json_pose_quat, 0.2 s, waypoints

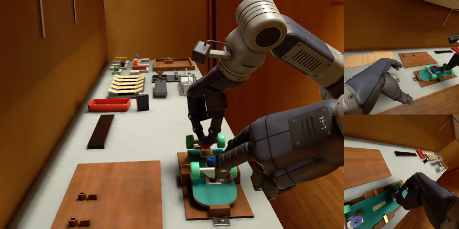R 500 -163 62, 0 0 -100, 69 -73 0, 4, tips 15 34 124, 16 61 125, 7 45 63, -10 42 56, -22 41 51. L 412 154 120, 10 -70 -71, -99 -14 0, 92, tips 15 7 124, 24 -100 125, 7 -100 126, -10 -40 66, -22 -39 59. Base. Camera 466 702 331, 11 -96 -26, -99 -10 -3
{"right": {"position": [0.500, -0.163, 0.062], "rotation": [0.002, 0.929, 0.370, 0.002], "gripper": 0.004, "thumb": [0.015, 0.034, 0.124], "index": [0.016, 0.061, 0.125], "middle": [0.007, 0.045, 0.063], "ring": [-0.010, 0.042, 0.056], "little": [-0.022, 0.041, 0.051]}, "left": {"position": [0.412, 0.154, 0.120], "rotation": [0.251, 0.697, -0.606, 0.289], "gripper": 0.092, "thumb": [0.015, 0.007, 0.124], "index": [0.024, -0.100, 0.125], "middle": [0.007, -0.100, 0.126], "ring": [-0.010, -0.040, 0.066], "little": [-0.022, -0.039, 0.059]}, "base": [0.000, 0.000, 0.000]}

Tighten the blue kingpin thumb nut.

{"right": {"position": [0.500, -0.163, 0.063], "rotation": [0.001, 0.967, 0.255, 0.002], "gripper": 0.000, "thumb": [0.016, 0.046, 0.120], "index": [0.017, 0.049, 0.121], "little": [-0.021, 0.040, 0.052]}, "left": {"position": [0.411, 0.154, 0.121], "rotation": [0.253, 0.697, -0.607, 0.284], "gripper": 0.093, "index": [0.024, -0.101, 0.125], "little": [-0.021, -0.039, 0.059]}}
